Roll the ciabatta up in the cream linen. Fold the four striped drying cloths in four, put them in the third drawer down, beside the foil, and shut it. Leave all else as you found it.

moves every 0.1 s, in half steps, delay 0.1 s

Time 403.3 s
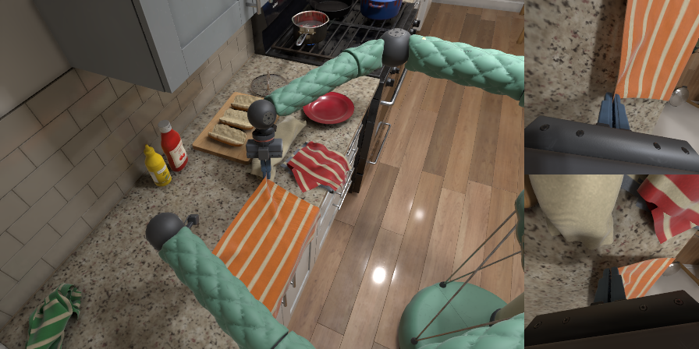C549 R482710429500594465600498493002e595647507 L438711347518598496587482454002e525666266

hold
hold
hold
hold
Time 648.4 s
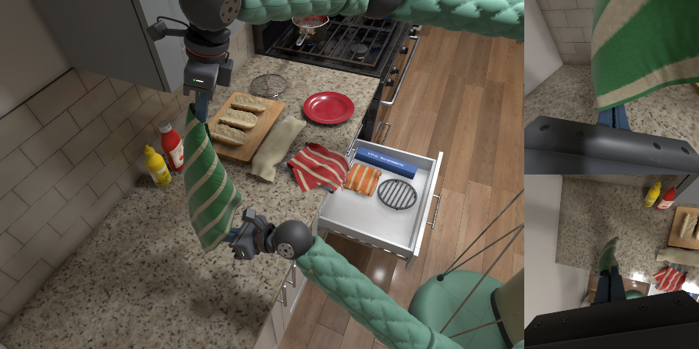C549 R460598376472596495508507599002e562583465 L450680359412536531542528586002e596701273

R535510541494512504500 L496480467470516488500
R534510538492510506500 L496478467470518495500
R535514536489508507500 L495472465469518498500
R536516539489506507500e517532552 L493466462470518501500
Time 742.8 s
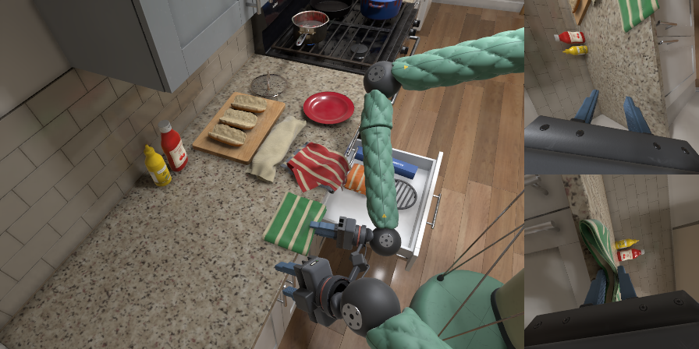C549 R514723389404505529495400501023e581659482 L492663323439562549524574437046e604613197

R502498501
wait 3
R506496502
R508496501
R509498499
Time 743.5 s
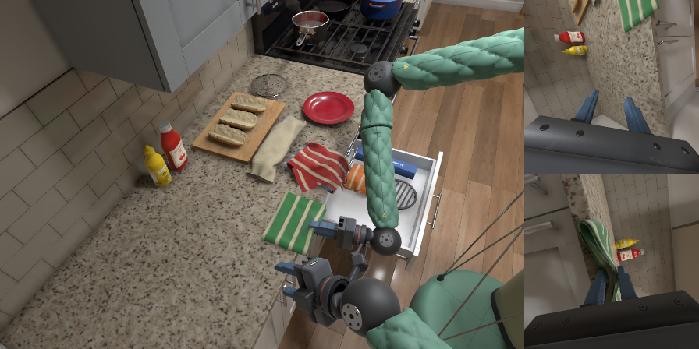C549 R514723388404505529495400501023e581659482 L492664323439562549524574437046e604613197

R509498499
hold
hold
hold
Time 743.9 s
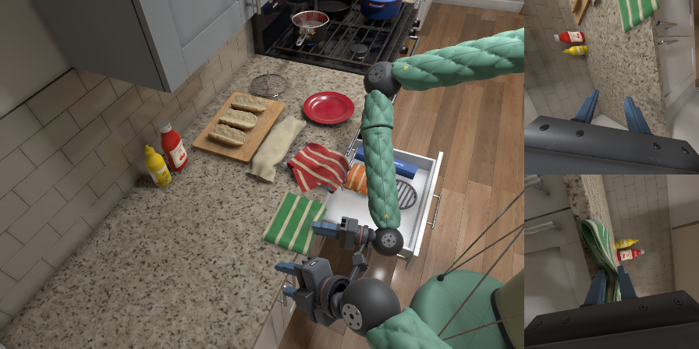C549 R515723388404505529495400501023e581659482 L492663323439562549524574437046e604613197

R502498501499500502491
hold
R502500501
R501502503500500500494
hold
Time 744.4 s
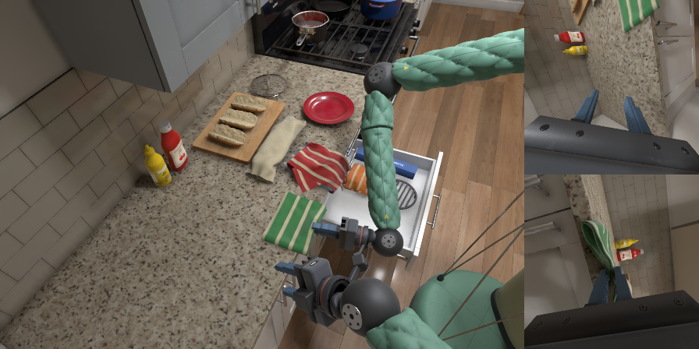C549 R515724388404504529496400501006e581660481 L492663323439562549524574437046e604613197

R503500503500500500497
hold
hold
hold
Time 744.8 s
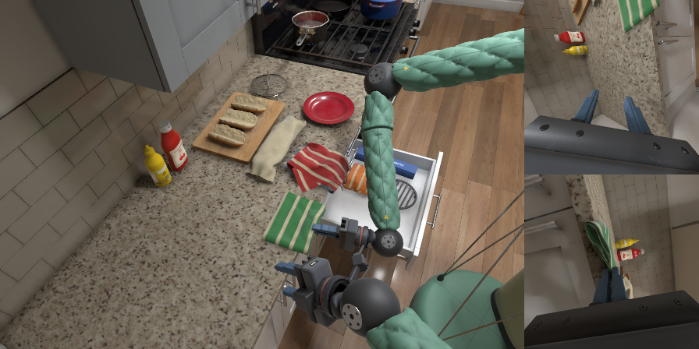C549 R515724388404504529496400501004e581660482 L492663323439562549524574437046e604613197

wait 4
R504486501499498497500e494490498
R506474500498498493500e492482504
R508460501495498488500e494476513
R511450499494498486500e496472520
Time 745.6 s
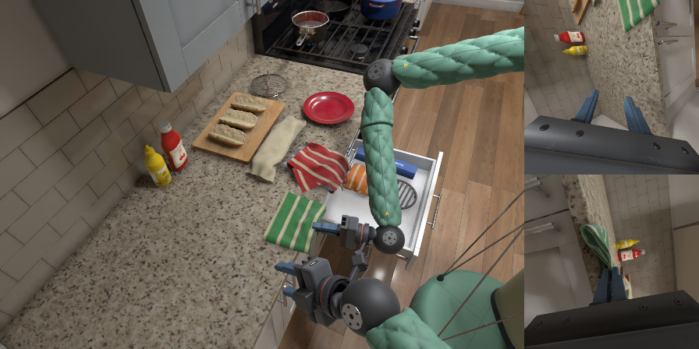C549 R516720388404510527491400503004e580656484 L492664323439562549524574437046e604613197

R511440499495498482500e496464526
R511436499496496480500e498462527
R511426499495494477500e498456531
R513424500495496477500e498454531
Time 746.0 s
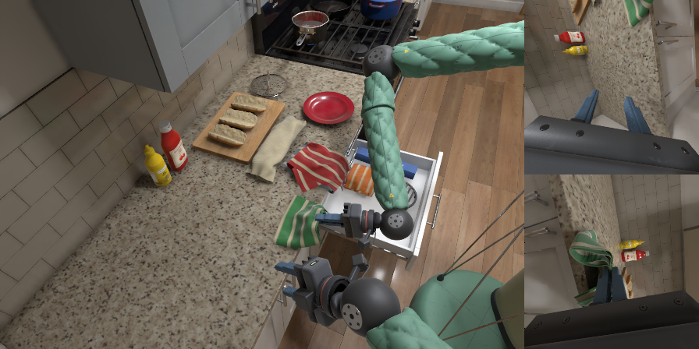C549 R518706387406525524475403506004e580647491 L492663323439562549524574437046e604613197

R513428498495496477500e498456527
R515434499493494477500e499458523
R517452499493494477500
R521472500496496480500
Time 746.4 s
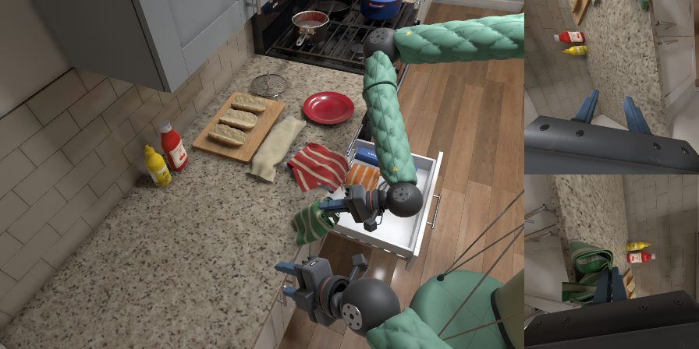C549 R521693387411543519458410509004e581638498 L492664323439562549524574437046e604613197

R534486500497496484500
R550496501497498489500
R566500504499498491500e508506509
R576502505498498493500e510510509
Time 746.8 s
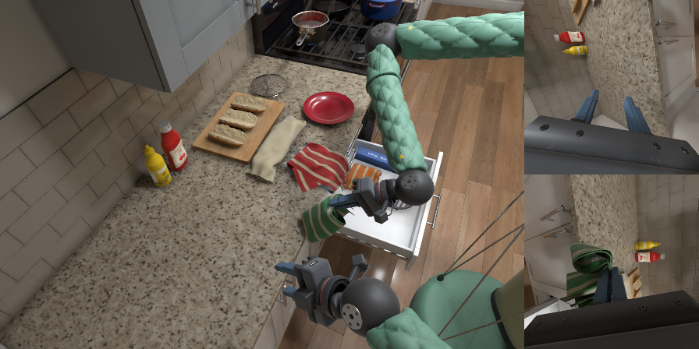C549 R531692386416551516450414510004e582638501 L492664323439562549524574437046e604613197

R579502510498498493500e513510517
R574502517498498493500e517508520
R559502527500498494500
R545506531500500494500
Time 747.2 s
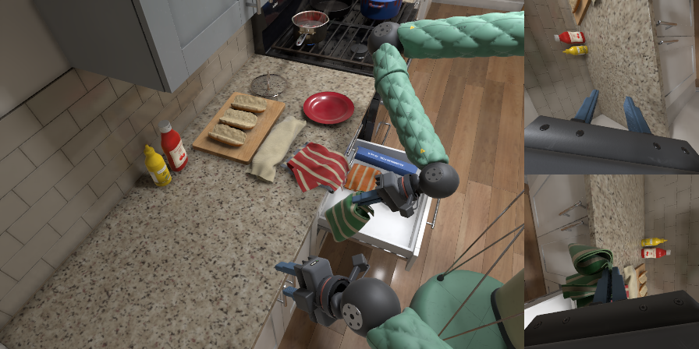C549 R546692390418555514446417510004e586639506 L492663323439562549524574437046e604613197

R539510536
R536514539499502497500
R533520540499502497500
R535526543e529502533
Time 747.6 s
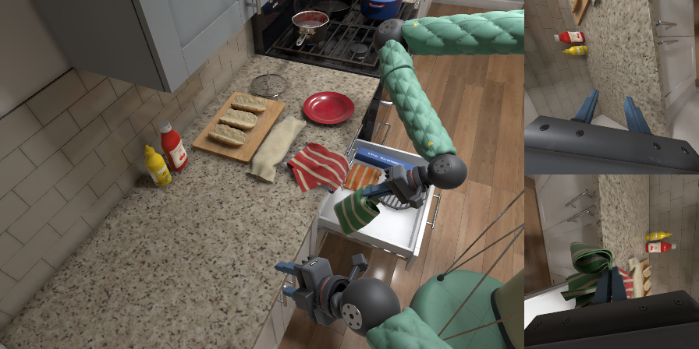C549 R554696398419557514444418511004e593641513 L492664323439562549524574437046e604613197

R536530545501502498500
R534532545501502496500
R535536547
R533536546499502497500
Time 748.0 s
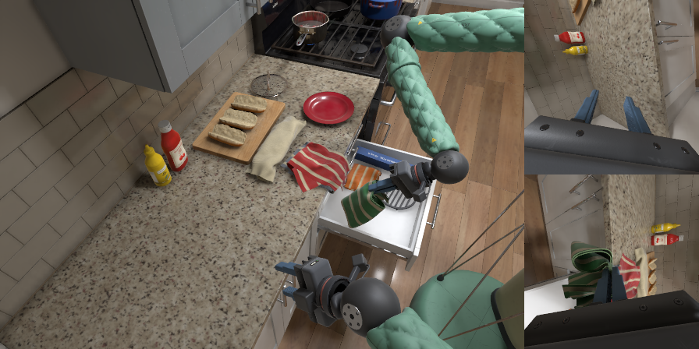C549 R562705408421559516442419511004e601643521 L492663323439562549524574437046e604613197

R535542549e541504536
R534542551499502497500e541500536
R533542548e543502537
R534542551499502497500e543500535
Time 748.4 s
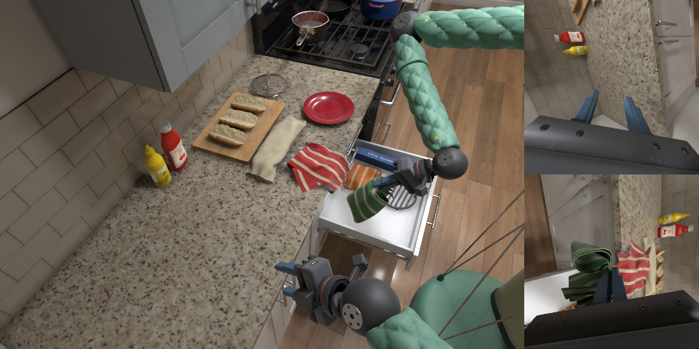C549 R568713418422560516441420513004e611644529 L492663323439562549524574437046e604613197

R532540550
R532538550501502498500
R530536550501502496500
R530532552
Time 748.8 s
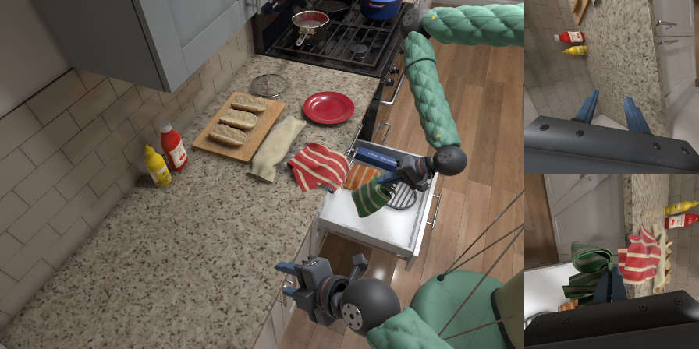C549 R575722428423561517440421513004e621644536 L492663323439562549524574437046e604613197

R528530551e543488530
R530530552498502499500e541486528
R528528551e542488526
R527528553e544488527
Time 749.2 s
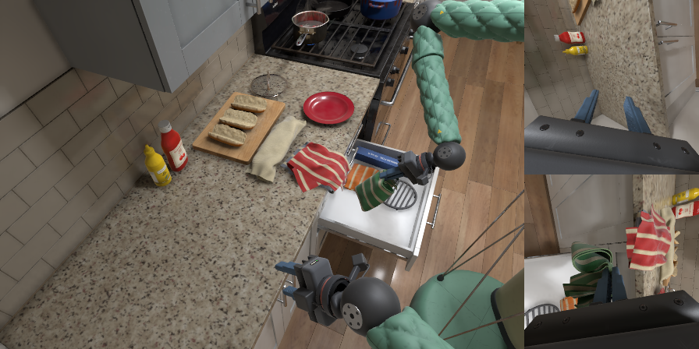C549 R581729439424562518440422515004e632642543 L492663323439562549524574437046e604613197

R527526555e546484527
R527526555500502500500e545486525
R527524555e540486519
R527524555
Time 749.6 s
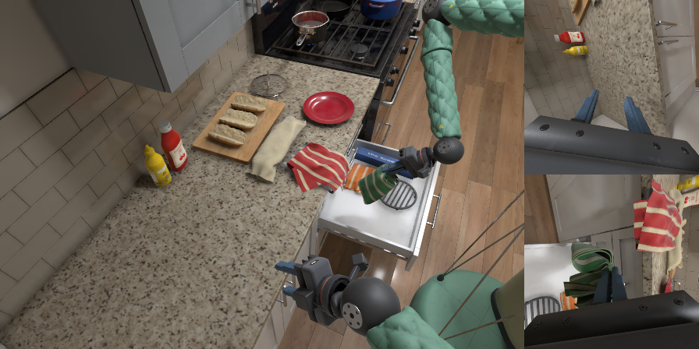C549 R586735451423562518440421515004e643639549 L492663323439562549524574437046e604613197

R525524554
R525526554500502500500
R525526554e553494519
R523524553e553492517
